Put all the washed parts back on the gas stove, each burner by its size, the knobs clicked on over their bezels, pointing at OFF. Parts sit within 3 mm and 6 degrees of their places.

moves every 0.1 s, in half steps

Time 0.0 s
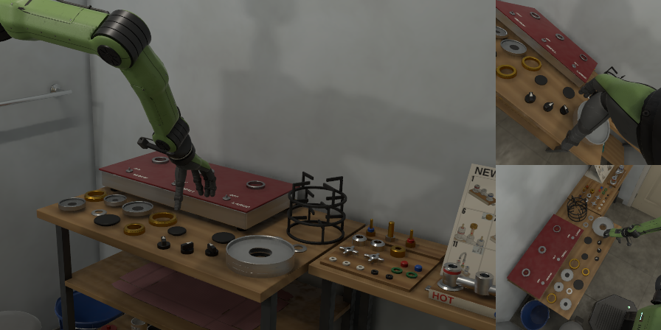C518 R467651633500600500547500588096t515488623i521606624m504606625r487607622e439545569

hold
Rm500498500
Ri498500500m500481499r500489501
Ri496500500m500456485r500458494
Ri495500500m502446462r502437467
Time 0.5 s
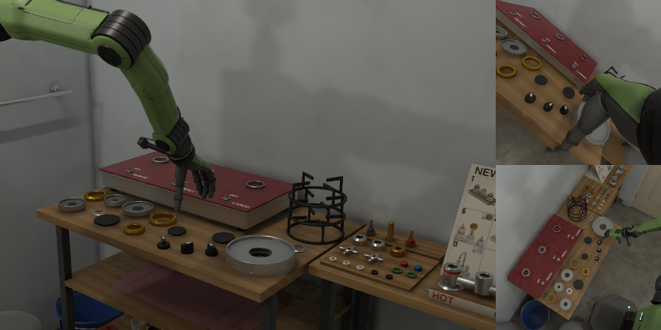C518 R467651633500600500547500588091t515488623i519605624m504582622r487588622e439545569

Rm502461457r503452448
Ri498500500m502484471r502481459
Rr501497481
Rm500499494r500499493
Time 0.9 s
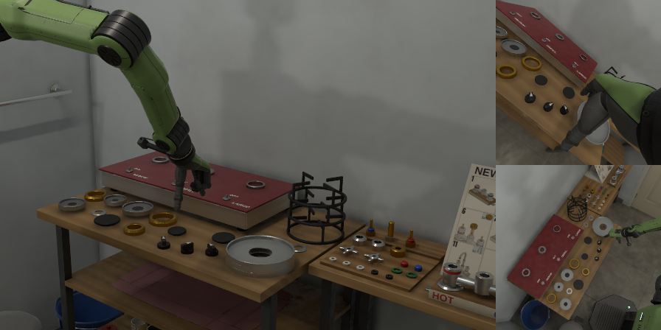C518 R467651633500600500547500588072t515488623i515605624m506543579r490540571e439545569

Rt500501500i500499500m500500495r500500495
R497498506504502498500t500509501i500491501
R494496517507506493500t500514501i500488501
R487490531513512489500t500514499i500485495
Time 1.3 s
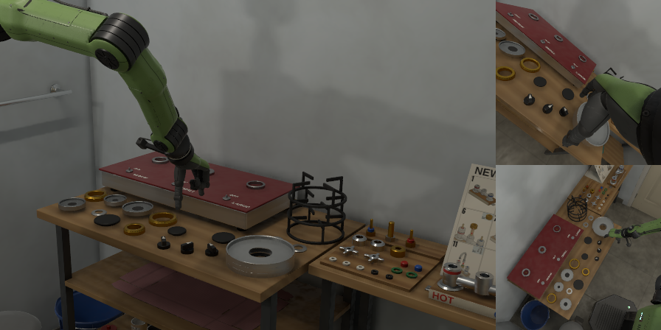C518 R466650634502600502549497587058t515497624i515596625m506543574r490540566e437547567

R482486546517518486500t500512493i500486489
R476482561521522484500t500513485i500487484
R473480571520526482500t501510485i501490488
R470476583519530484500t501511489i501490494
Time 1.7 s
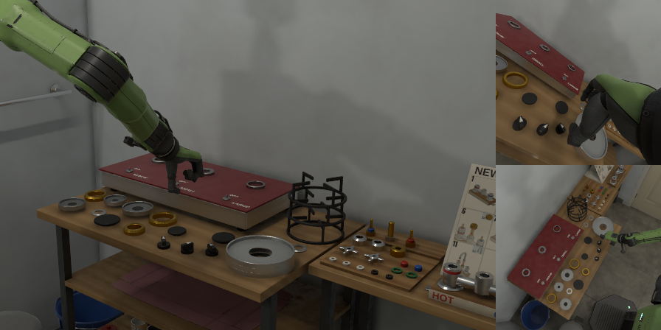C518 R462647646514598514560480577031t516514611i516577609m506543574r490540566e427565560

R467470594517532488500t501511496i501491499
R463464600512530495500t501510499i501489500
R464460604506526499500t501509500i501495500
R464458602502520504500i501496500
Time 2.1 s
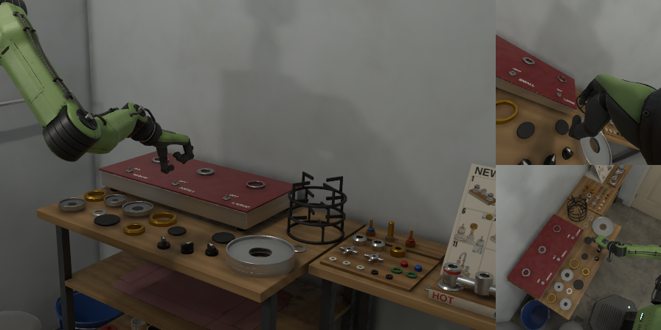C518 R456640666523596518574471561013t517527607i517566608m506543574r490540566e410596570

R463454600499514508500t500500499i501495498
R461450596495506511500t500507495i502485492m500500498r500500497
R459446594493500511500t500501500i499500500m500500501r500500499
R457444591491494513500t501505499i501497500m500501500
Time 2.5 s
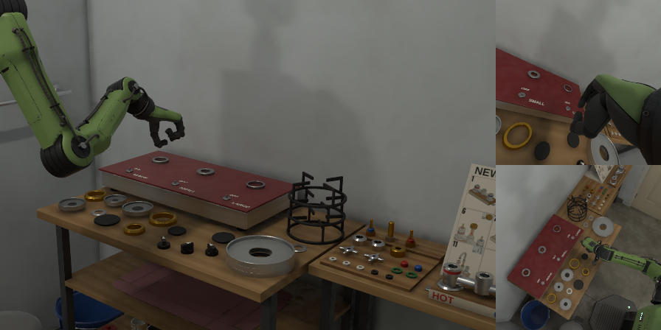C518 R448629687517597515579478557002t517532604i519556604m506543573r490540564e401612598

R456442589491488511500t500498502i498507504m500500501r500500502
R454440585491482511500r500500501
R454436583491478509500
R452434581491476509500i500502500
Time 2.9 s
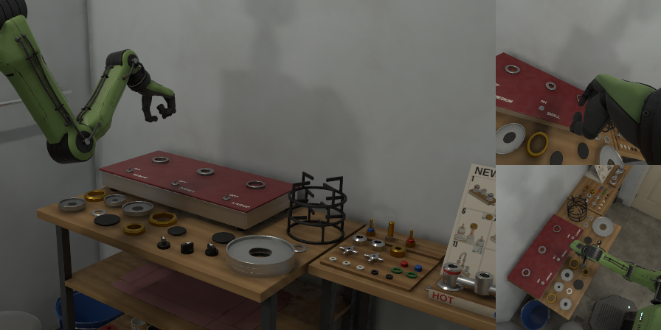C518 R438617704508599510573488567007t518531606i518563608m506543574r490540566e396613626

R449432577489472509500
R451432571491470507500
R454436563492470505500
R461450550494476503500
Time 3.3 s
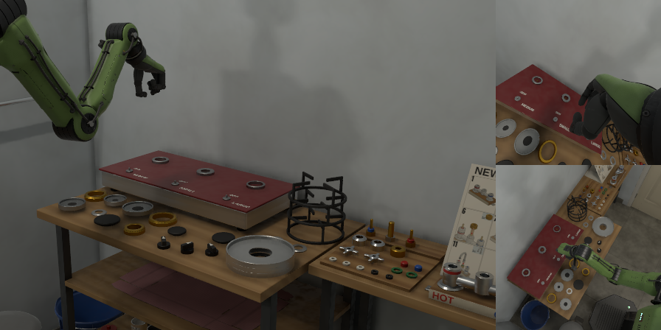C518 R430604718502600504560495580008t518531606i518564608m506543574r490540566e393606649

R471464533494482503500
R484480518
R495492507500496500500
R498500502
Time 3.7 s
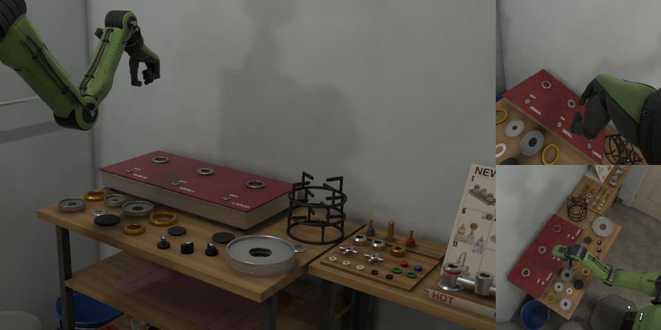C518 R425598724501600501551499586008t518531606i518564608m506543574r490540566e392602656

hold
hold
B500500498
B500500493
B500500486
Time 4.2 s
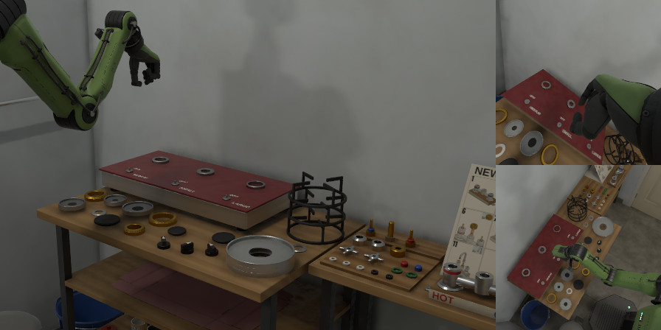C518 R425598724501600501551499586008t518531606i518564608m506543574r490540566e392602655

B500500478
R502500498 B500500471
B500500464
B500500457
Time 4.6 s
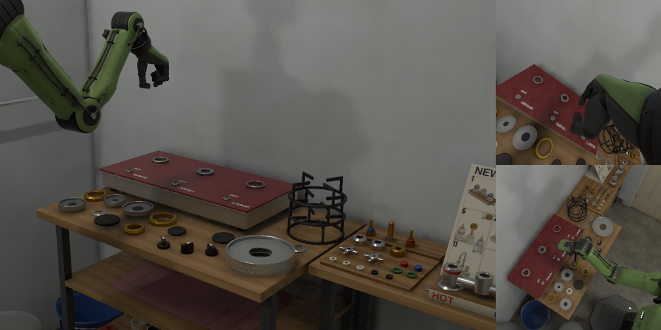C518 R432598716501600501557499582008t518531606i518564608m506543574r490540566e395602649

B500500451
R500498498 B500500445
B500500440
B500500434
